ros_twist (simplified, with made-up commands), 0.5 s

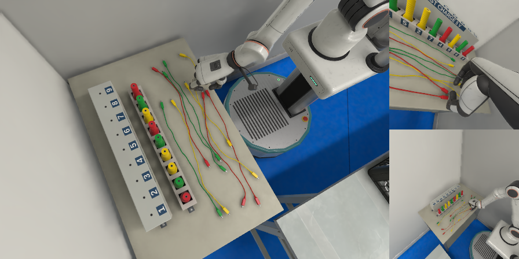R 550 -87 57, -2 -10 -99, 95 -32 1, 9, tips 24 44 154, 25 87 156, 9 62 105, -14 57 94, -30 56 85. Base. Camera 849 273 891, -20 -25 -95, -89 45 7

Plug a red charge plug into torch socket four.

twist: {linear: {x: -0.001, y: -0.001, z: -0.011}, angular: {x: -0.01, y: -0.01, z: -0.01}}
gripper: {position: 0.008}
thumb: {thumb_x: 0.000, thumb_y: 0.000, thumb_z: 0.000}
index: {index_x: 0.000, index_y: 0.000, index_z: 0.002}
middle: {middle_x: 0.000, middle_y: 0.000, middle_z: 0.000}
ring: {ring_x: 0.000, ring_y: 0.000, ring_z: 0.000}
little: {little_x: 0.000, little_y: 0.000, little_z: 0.000}
cmd_vel: {linear: {x: 0.000, y: 0.000}, angular: {z: 0.000}}
